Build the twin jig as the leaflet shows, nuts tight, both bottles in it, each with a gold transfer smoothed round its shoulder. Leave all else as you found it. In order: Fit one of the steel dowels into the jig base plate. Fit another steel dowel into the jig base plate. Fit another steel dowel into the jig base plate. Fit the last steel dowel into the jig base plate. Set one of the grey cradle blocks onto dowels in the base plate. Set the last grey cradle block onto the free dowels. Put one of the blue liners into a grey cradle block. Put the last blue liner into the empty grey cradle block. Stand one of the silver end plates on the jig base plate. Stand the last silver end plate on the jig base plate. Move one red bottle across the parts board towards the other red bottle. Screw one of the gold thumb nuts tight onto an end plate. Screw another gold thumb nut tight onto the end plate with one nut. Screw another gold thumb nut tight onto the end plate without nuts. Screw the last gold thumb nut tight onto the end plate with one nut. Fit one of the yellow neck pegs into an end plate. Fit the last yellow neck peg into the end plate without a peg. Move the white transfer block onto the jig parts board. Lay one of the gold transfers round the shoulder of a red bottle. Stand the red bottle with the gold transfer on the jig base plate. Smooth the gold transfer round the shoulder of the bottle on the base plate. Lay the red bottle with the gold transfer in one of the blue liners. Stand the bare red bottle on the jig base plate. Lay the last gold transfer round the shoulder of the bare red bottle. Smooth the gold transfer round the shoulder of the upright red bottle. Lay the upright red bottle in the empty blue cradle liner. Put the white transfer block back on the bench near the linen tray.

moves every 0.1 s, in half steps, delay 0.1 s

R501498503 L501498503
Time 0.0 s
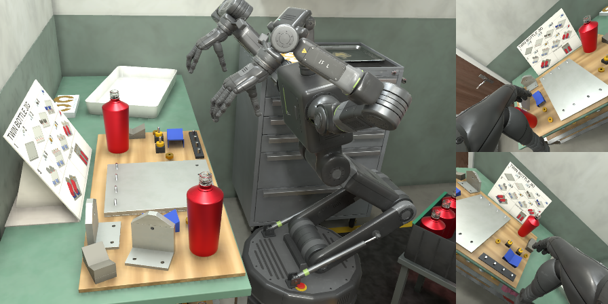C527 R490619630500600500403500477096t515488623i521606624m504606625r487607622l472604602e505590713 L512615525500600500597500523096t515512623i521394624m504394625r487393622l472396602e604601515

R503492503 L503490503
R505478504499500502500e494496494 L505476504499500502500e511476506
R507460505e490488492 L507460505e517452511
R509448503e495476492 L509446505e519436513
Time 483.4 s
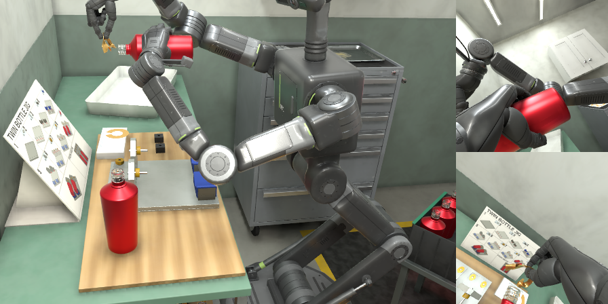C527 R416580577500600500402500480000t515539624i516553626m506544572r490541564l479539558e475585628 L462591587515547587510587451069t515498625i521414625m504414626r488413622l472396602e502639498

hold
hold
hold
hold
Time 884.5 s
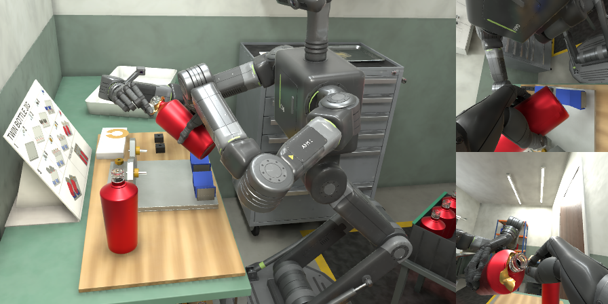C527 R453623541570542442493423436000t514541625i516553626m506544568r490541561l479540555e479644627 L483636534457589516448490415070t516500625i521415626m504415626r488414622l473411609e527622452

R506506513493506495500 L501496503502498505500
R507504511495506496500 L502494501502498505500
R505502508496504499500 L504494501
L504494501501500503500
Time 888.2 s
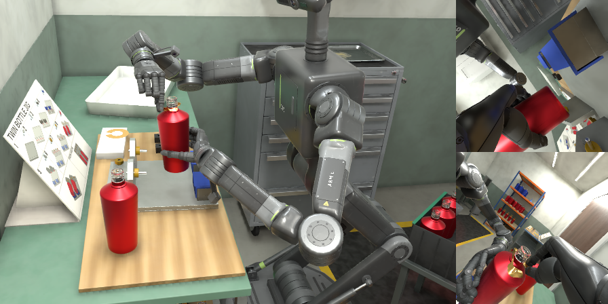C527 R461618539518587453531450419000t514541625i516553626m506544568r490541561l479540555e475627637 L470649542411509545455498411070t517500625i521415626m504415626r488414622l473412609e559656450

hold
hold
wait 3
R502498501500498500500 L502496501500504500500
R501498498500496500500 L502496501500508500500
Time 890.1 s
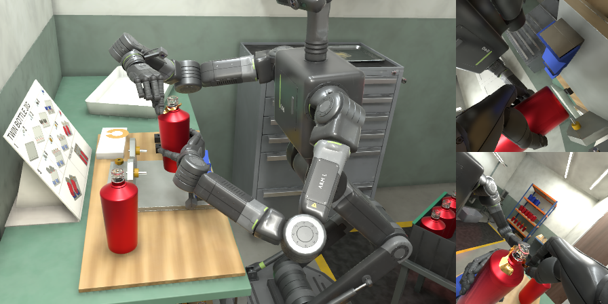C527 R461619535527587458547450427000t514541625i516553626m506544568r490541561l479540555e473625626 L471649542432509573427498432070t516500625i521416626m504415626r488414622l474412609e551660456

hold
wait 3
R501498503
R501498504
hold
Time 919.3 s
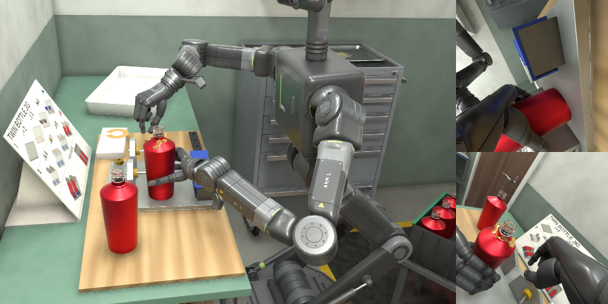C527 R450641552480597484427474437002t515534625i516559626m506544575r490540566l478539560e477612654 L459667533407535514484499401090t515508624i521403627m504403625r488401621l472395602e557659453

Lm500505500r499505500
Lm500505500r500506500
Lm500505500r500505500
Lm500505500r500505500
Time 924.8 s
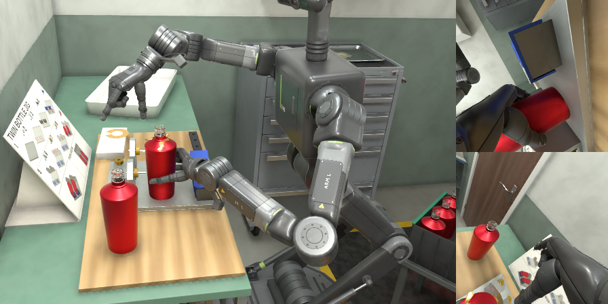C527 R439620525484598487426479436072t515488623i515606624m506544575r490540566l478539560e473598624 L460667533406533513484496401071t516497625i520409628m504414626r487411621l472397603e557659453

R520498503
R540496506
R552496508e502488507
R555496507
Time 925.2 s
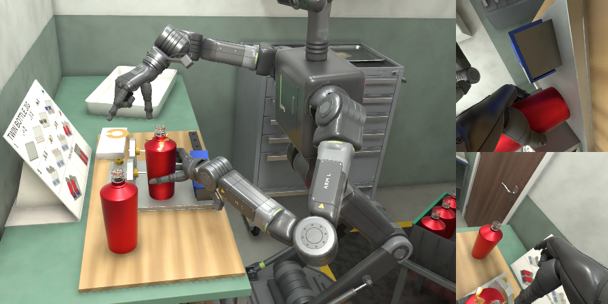C527 R446620525484598487426479436072t515488623i515606624m506544575r490540566l478539560e473597625 L460667533406533514484496401071t516497625i520409628m504414626r487411621l472397603e557659453

R555498507
R551500506
R537510505
R520522503
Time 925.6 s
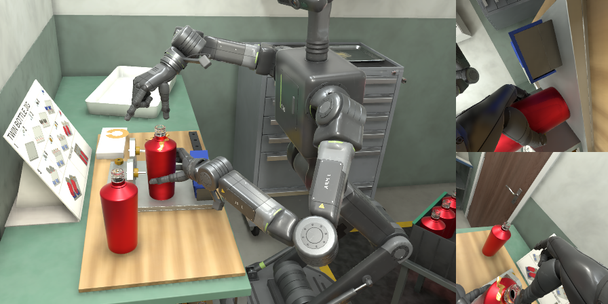C527 R456620526484598486426479436072t515488623i515606624m506544575r490540566l478539560e473596626 L460667533406533514484496401071t516497625i520409628m504414626r487411621l472397603e557659453

R508530503
R500530500 Lt495448490l500504502
R497524501
R499518502
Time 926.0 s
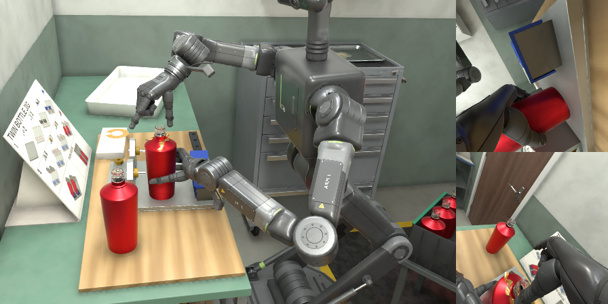C527 R457627526484598487426479436072t515488623i515606624m506544575r490540566l478539560e472600626 L460667533406533514484496401070t515497625i520409628m504415626r487411621l472397603e557659453

R499512502
R499512502
R499512502
R499512502e500500500
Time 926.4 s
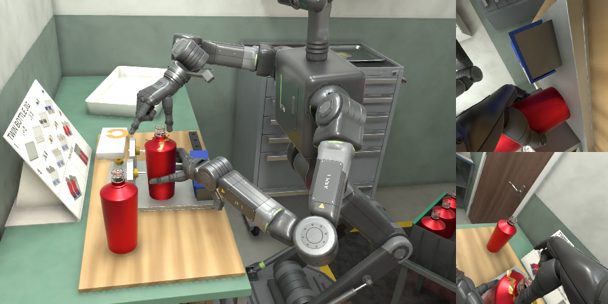C527 R457630526484598487426479436072t515488623i515606624m506544575r490540566l478539560e472602626 L460667533406533513484496401070t515497625i520409628m504415626r487411621l472397603e557659453

R499512502
R501510503
hold
hold
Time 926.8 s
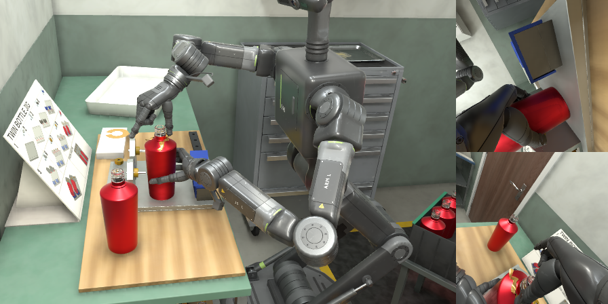C527 R457632526484598487426479436072t515488623i515606624m506544575r490540566l478539560e472602626 L460667533406533514484496401070t515497625i520409628m504415626r487411621l472397603e557660453

hold
hold
R499500504
R498500506
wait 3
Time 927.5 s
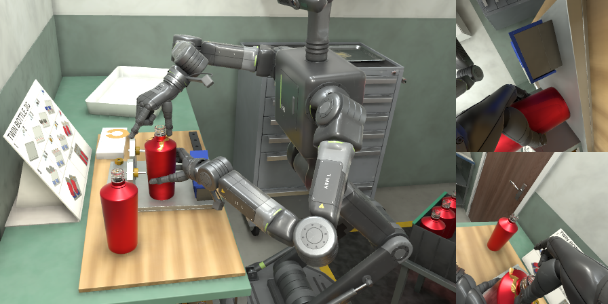C527 R456632526484598487426479436072t515487623i515606624m506544575r490540566l478539560e472602627 L460667533406533513484496401070t515497625i520409628m504415626r487411621l472398603e557659453

hold
R499502504
hold
R501504504
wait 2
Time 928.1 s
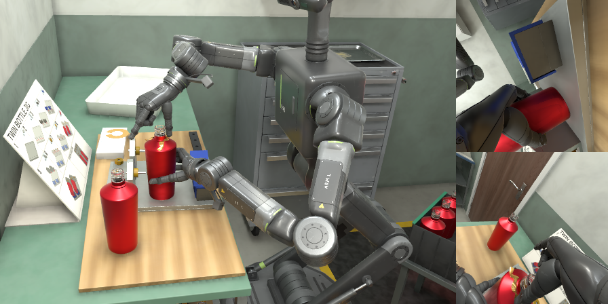C527 R456633526484598487426479436072t515487623i515606624m506544575r490540566l478539560e472603627 L460667533406533513484496401070t515497625i520409628m504415626r487411621l471398603e557659453

hold
R501500503
R503500503
R504502506
R504502506
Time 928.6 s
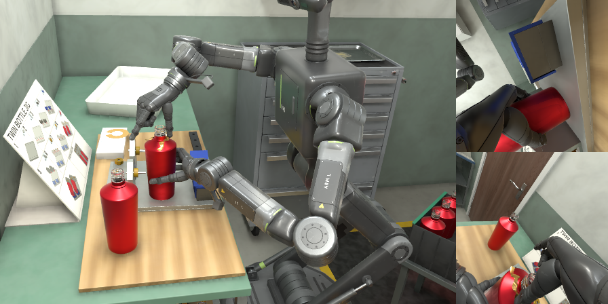C527 R457634526484598487426479436072t515487623i515606624m506544575r490540566l478539560e472603627 L460667533406533513484496401070t515497625i520409628m504415626r487411621l471398603e557659453

R502502505
R503500503
R503500503
hold
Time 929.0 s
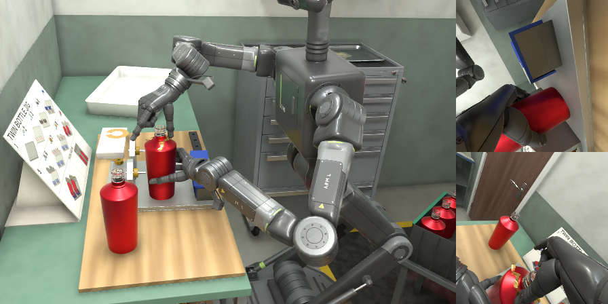C527 R457634527484598487426479436072t515487623i515606624m506544575r490540566l478539560e472603627 L460667533406533513484496401070t515497625i520409628m504415626r487411621l471398603e557659453

hold
hold
R501488504
R502474505
R505458504
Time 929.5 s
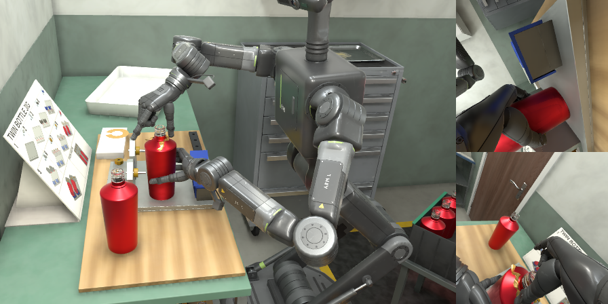C527 R458632527484598487426479436072t515487623i515606624m506544575r490540566l478539560e472602628 L460667533406533514484496401070t515497625i520409628m504415626r487411621l471398603e557659453

R503448503
R497442503
R489446502
R468464499e504476495
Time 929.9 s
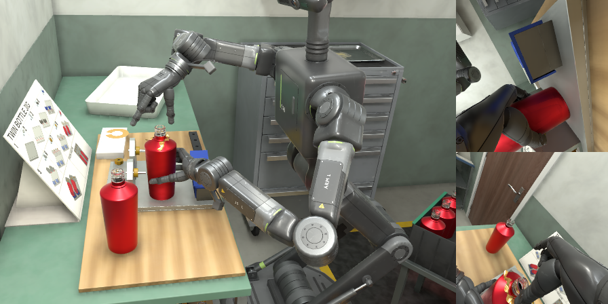C527 R457621527484598487426479436072t515487623i515606624m506544575r490540566l478539560e473597627 L460667533406533513484496401070t515497625i520409628m504415626r487411621l471398603e557659453

R451484495e502488494
R441494493e500500489
R440498495
R446498495 Li501520501m502519497l499503501
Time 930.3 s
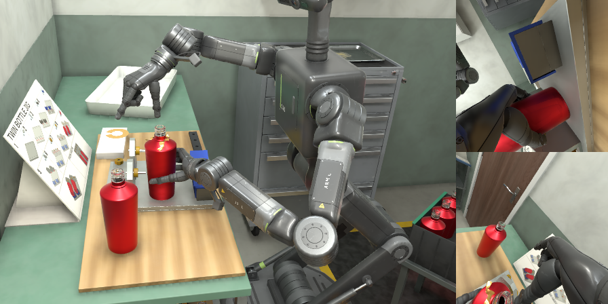C527 R445619525485598487426480436072t515487623i515606624m506544575r490540566l478539560e473596625 L460667533406533514484496401070t515497625i520409628m504415626r487411621l471397603e557659453

R455498496
R473498499
hold
hold
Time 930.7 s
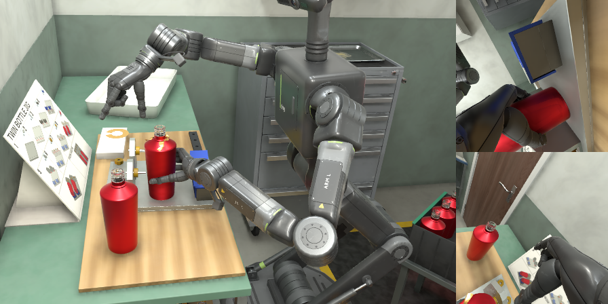C527 R439619525484598487426480436072t515487623i515606624m506544575r490540566l478539560e473597623 L460667533406533513484496401070t515498625i521409628m504415626r487411621l471397603e557659453

hold
R501498504
R505498504
R521498506
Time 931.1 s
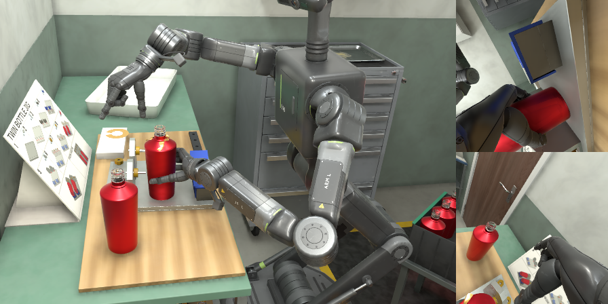C527 R439619525484598487426479436072t515487623i515606624m506544575r490540566l478539560e473597624 L460667533406533513484496401070t515498625i521409628m504415626r487411621l471397603e557659453

R541498511
R555498513
R559500513
R555506512 Lt495448490m501519496l501504502
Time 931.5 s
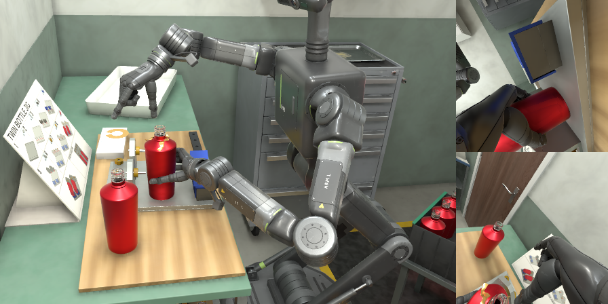C527 R449619526484598487426479436072t515487623i515606624m506544575r490540566l478539560e473596626 L460667533406533513484496401070t515498625i521409628m504415626r487411621l471397603e557659453

R548512509e501496509
R530524506
R511530504
R499534502
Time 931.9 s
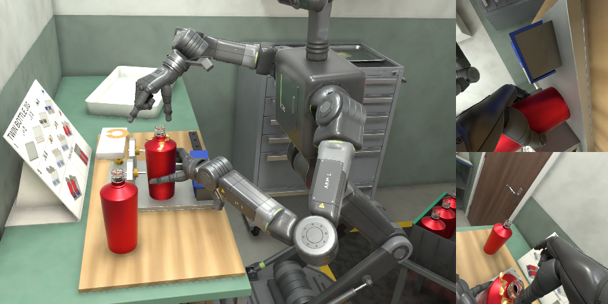C527 R456624527484598487426479436072t515487623i515606624m506544575r490540566l478539560e473598627 L460667533406533513484496401070t515498625i521409628m504415626r487411621l472397603e557659453

R497528501
R499522502
R499520502
R499518502
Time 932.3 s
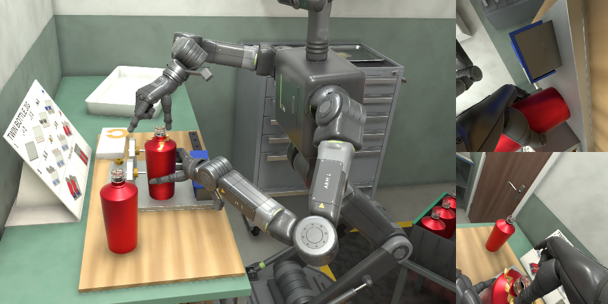C527 R456629527484598487426479436072t515487623i515606624m506544575r490540566l478539560e472601628 L460667533406533513484496401070t515498625i521409628m504415626r487411621l472398603e557659453

R499516502
R499508502
hold
hold
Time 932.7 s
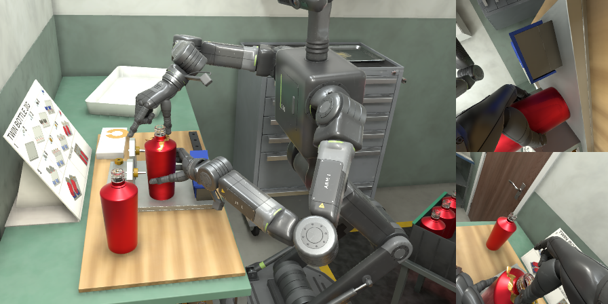C527 R455632527484598487426479436073t515487623i515606624m506544575r490540566l478539560e472602628 L460667533406533514484496401070t515498625i521409628m504415626r487411621l472398603e557659453

R501500503
R501502503t500501500
R499504502
R499504502 Ll500502501
hold
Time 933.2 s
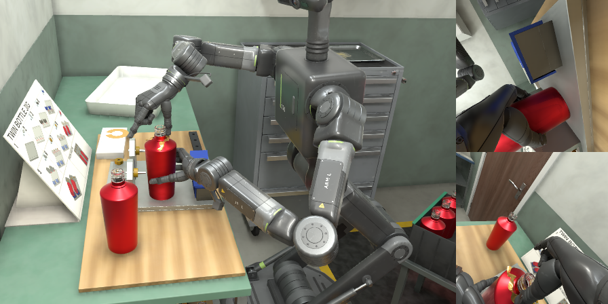C527 R455633527484598487426479436072t515488623i515606624m506544575r490540566l478539560e472603628 L460667533406533514484496401070t515498625i521409628m504415626r487411621l472397603e557659453

R501502503
hold
R501500503
hold
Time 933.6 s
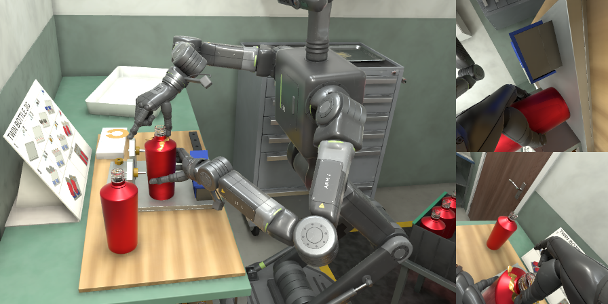C527 R455633527484598487426479436072t515488623i515606624m506544575r490540566l478539560e472603628 L460667533406533514484496401070t515497625i521409628m504415626r487411621l472397603e557659453

hold
R503500503
R504502506
R504502506
R502502505
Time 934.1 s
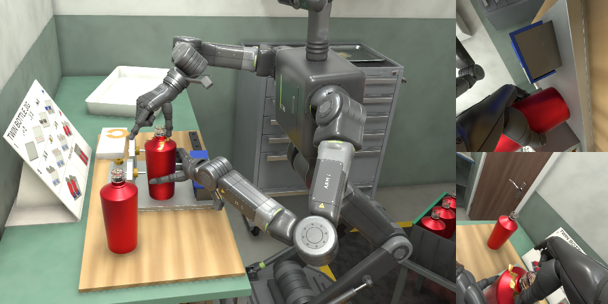C527 R456634528484598487426479436072t515488623i515606624m506544575r490540566l478539560e472604628 L460667533406533514484496401070t515497625i521409628m504415626r487411621l472397603e557659453

R504502506
R504502506
R502502505
hold
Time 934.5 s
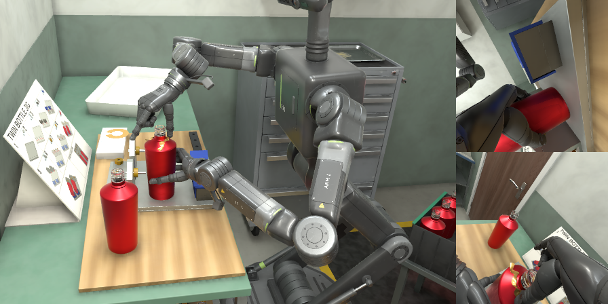C527 R457635528484598487426479436072t515488623i515606624m506544575r490540566l478539560e472604629 L460667533406533514484496401070t515497625i521409628m504415626r487411621l472397603e557659453

hold
hold
R503486503
R504474506
R504458506e503470499
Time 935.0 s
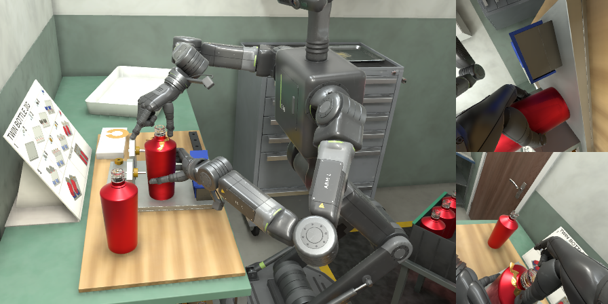C527 R457632528484598487426479436072t515488623i515606624m506544575r490540566l478539560e472603629 L460667533406533514484496401070t515497625i521409628m504415626r487411621l472397603e557659453

R502448505
R499440504
R491444501
R472462496
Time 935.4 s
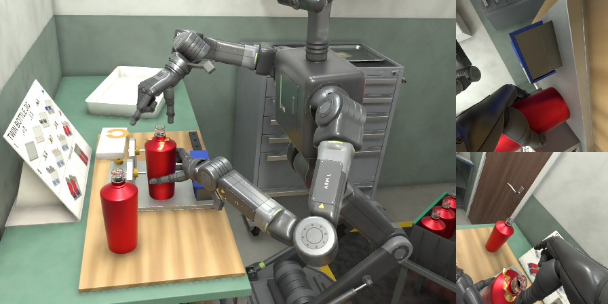C527 R456621529484598487426479436072t515488623i515606624m506544575r490540566l478539560e473596628 L460667533406533514484496401070t515497625i521409628m504415626r487411621l472397603e557659453

R452482491
R442494490 Lt497448491l499503502
R441498491
R446498491
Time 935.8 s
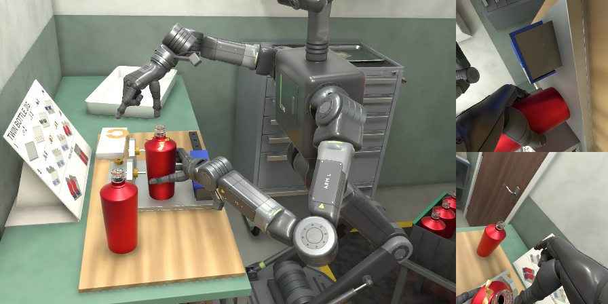C527 R445619526485598487426480436072t515488623i515606624m506544575r490540566l478539560e473597625 L460667533406533514484496401071t515497625i521409628m504415626r487411621l471397603e557659453

R454496492e500498487
R474498497
hold
R501498504
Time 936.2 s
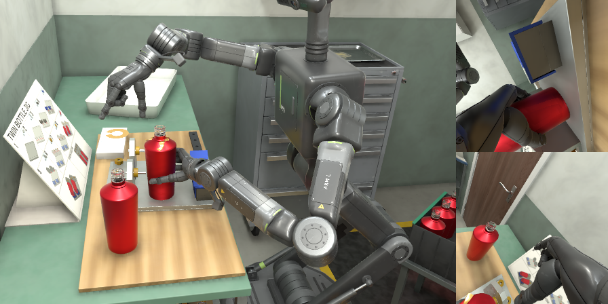C527 R439619525484598487426480436072t515488623i515606624m506544575r490540566l478539560e473597623 L460667533406533514484496401071t515497625i521409628m504415626r487411621l471397603e557660453

hold
R501498503
hold
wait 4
Ll501503501
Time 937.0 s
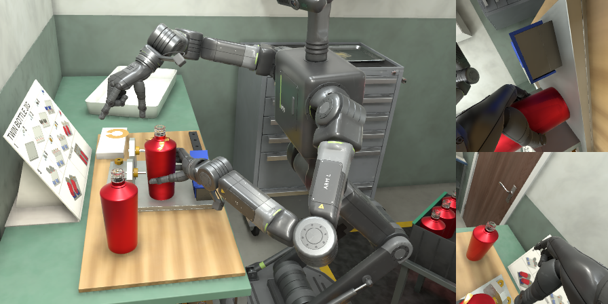C527 R439619525484598487426479436072t515488623i515606624m506544575r490540566l478539560e473597624 L460667533406533514484496401071t515497625i521409628m504415626r487411621l471397603e557660453

hold
Ll500501500
hold
Lt501449491i500521501m501521496l499510505
